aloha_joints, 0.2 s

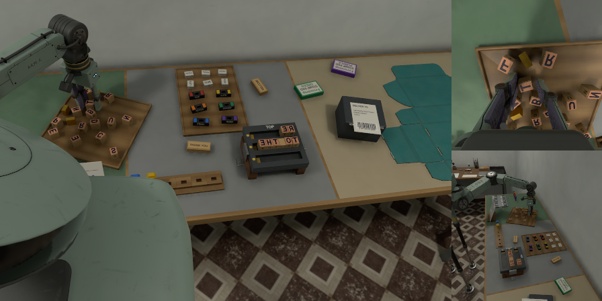R joints -51 103 93 88 -103 -88 -13, 783 68 31, 0 0 -100, -40 -92 0, 36. Torso joints 606. Base. Camera -33 -188 865, 59 -12 -80, -11 -99 7
[-0.897, 1.793, 1.617, 1.537, -1.798, -1.534, -0.221, 0.30, 0.606, 0.000, 0.000, 0.000]

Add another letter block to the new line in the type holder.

[-0.897, 1.809, 1.634, 1.538, -1.814, -1.517, -0.453, 0.30, 0.607, 0.000, 0.000, 0.000]
